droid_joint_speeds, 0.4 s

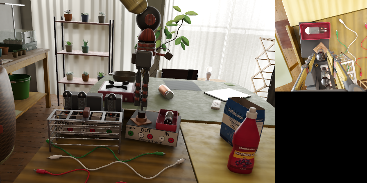R joints -25 31 26 79 1 44 -164, 614 280 157, -1 0 -100, 15 -99 0, 45. Torso joints 246. Base. Camera 863 -489 445, -31 90 -31, 94 35 6

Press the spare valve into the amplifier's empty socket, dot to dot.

[0.00, -0.01, 0.01, 0.01, 0.00, -0.03, 0.00, 0.96, 0.000, 0.000, 0.000, 0.000]
